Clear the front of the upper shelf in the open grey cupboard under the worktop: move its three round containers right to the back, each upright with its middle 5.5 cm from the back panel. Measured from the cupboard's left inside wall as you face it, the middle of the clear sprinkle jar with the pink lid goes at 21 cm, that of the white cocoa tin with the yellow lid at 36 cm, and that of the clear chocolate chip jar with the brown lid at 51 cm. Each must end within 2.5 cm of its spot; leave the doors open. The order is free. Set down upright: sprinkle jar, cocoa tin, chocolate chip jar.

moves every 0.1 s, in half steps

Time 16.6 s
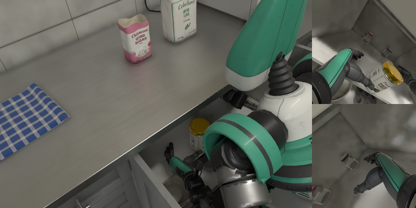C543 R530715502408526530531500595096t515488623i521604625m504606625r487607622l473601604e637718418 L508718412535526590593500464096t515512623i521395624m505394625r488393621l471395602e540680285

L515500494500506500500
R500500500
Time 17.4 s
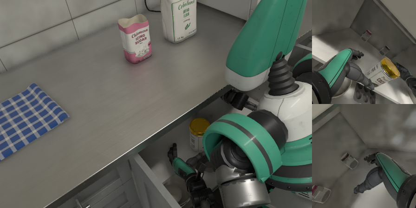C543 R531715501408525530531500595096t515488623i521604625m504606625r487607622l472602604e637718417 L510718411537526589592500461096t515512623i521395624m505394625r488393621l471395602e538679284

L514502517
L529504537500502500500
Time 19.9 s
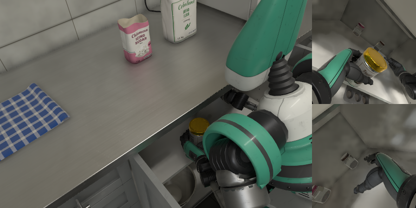C543 R531715501408525530531500595096t515488623i521604625m504606625r487607622l472603603e637718417 L522719430541526588591500458074t515497626i521409626m504408625r488409621l472407608e545696296

Lt501476499i499514500r500505500
Li499515500r500507500l500502501
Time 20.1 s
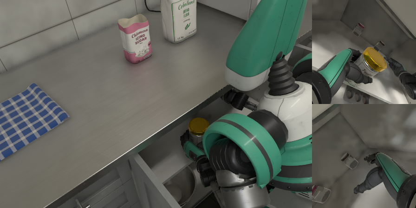C543 R531715501408525530531500595096t515488623i521604625m504606625r487607622l472603603e637718417 L522719430541526588591500458071t515495626i521410626m504409625r487409621l472409609e545696296

L491490511m500507499
L480478527500498500500
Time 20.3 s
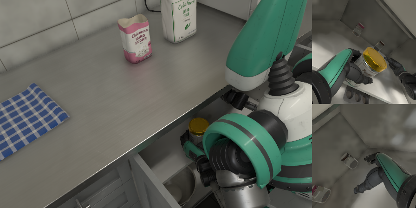C543 R531715501408525530531500595096t515488623i521604625m504606625r487607622l472603603e637718417 L522719430541527587591500458071t515496626i520411626m504409625r487410621l472410609e545696297

L469472544501496498500
L464476550501496498500e483546548
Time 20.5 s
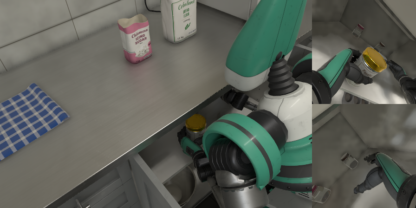C543 R531715501408526530531500595096t515488623i521604625m504606625r487607622l472603603e637718417 L519716434540526588591500459071t515496626i520411626m503410625r487410621l472410609e544700301

L465484549500496500500e479542547
L470488540500496500500e483534543
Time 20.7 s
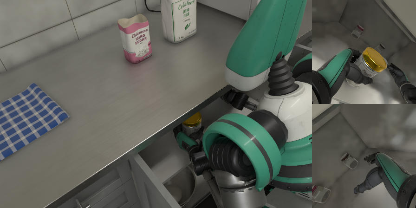C543 R531715501408526530531500595096t515488623i521604625m504606625r487607622l472603603e637718417 L515715440539526589592500460071t515496626i520411626m503410625r487410621l472410609e542705306

L481492526e494520529
Le500510513
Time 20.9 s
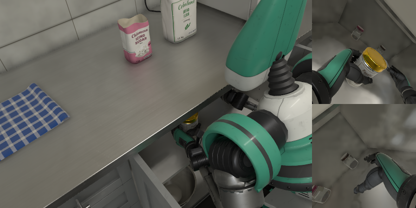C543 R531715501408526530531500595096t515488623i521604625m504606625r487607622l472603603e637718417 L512714443538526589592499461071t515496626i520411626m503410625r487410621l472410609e541707309

L499496502
hold
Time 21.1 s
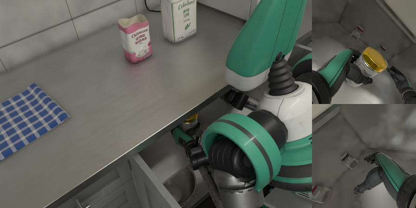C543 R531715501408526530531500595096t515488623i521604625m504606625r487607622l472603603e637718417 L512714443538526589592500461071t515496626i520411626m503410625r487410621l472410609e541708310

hold
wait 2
Lt500477499i501513500r501506500
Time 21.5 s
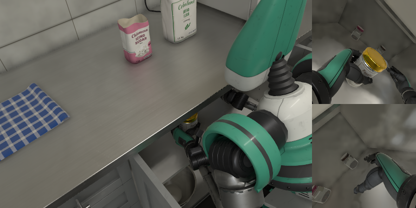C543 R531715501408525530531500595096t515488623i521604625m504606625r487607622l472603603e637718417 L512714443538526589592500461071t515496626i520411626m503410625r487410621l472410609e541708310

hold
hold
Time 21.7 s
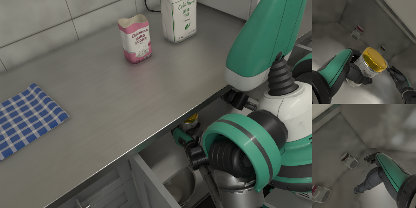C543 R531715501408525530531500595096t515488623i521604625m504606625r487607622l472603603e637718417 L512714443538526589592500461071t514496626i521411626m503410625r487410621l472410609e541708310

hold
L485496524500498500500
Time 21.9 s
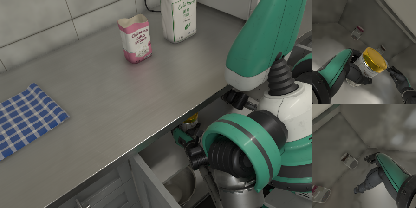C543 R531715501408526530531500595096t515488623i521604625m504606625r487607622l472603603e637718417 L512714443538526589592500461071t514496626i521411626m503410625r487410621l472410609e541708310

L470496553500494500500
L455494577502492501500
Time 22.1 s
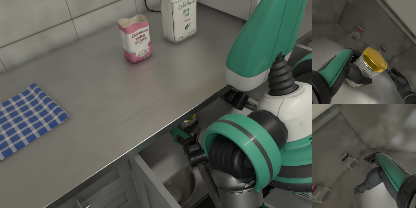C543 R531715501408525530531500595096t515488623i521604625m504606625r487607622l472603603e637718417 L509714448536526590593500463071t514496626i521411626m503410625r487410621l472410609e540711315

L450494586500492500500e479542597
L446492593500490500500e462534603
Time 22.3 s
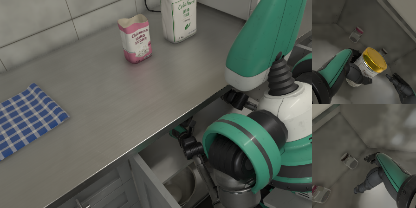C543 R531715501408526530531500595096t515488623i521604625m504606625r487607622l472603603e637718417 L504714456534525591594500465071t514496626i521411626m503410625r487410621l472410609e538715325

L445494598499488502500e449526603
L444496599499488502500t502476500e444518602
